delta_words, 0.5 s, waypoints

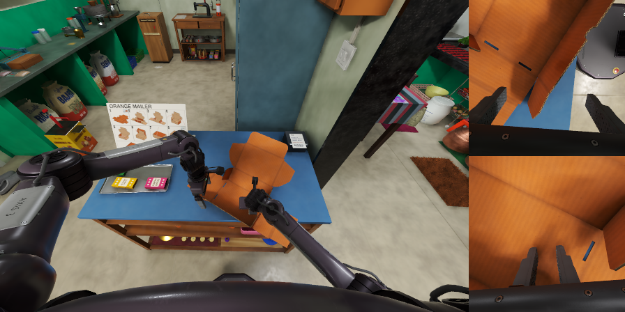R 75 760 334, 0 95 32, 100 0 -1, 25. L -122 664 344, 10 99 -7, -6 -7 -100, 110. Base. Head 0 50. Camera 1577, 0 77 64, 100 0 0

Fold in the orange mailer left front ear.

R right 1 down 7 near 3 tipnear 1 L left 35 down 13 near 4 tipaway 17 cw 12 tipright 6 close 15 B500500500
